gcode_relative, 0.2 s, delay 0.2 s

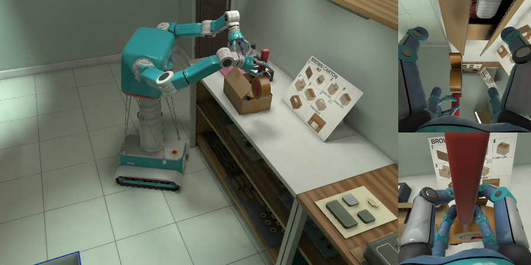R 677 -399 346, 82 44 -37, 5 -70 -71, 27, tips 0 -19 123, 21 0 123, 0 22 123, -19 0 122. L 571 -119 267, 30 -57 -77, 37 81 -46, 118, tips 0 66 123, 66 0 123, 0 -65 123, -66 0 123. Base. Camera 545 -1922 1112, -8 78 -61, 99 12 2

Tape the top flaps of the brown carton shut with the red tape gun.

T1 G91 G1 X-0.2 Y0.5 Z0.6 A0.0 B-0.2 C0.0 S11.4
T2 G91 G1 X-1.1 Y0.7 Z-0.1 A0.0 B0.0 C0.0 S117.7
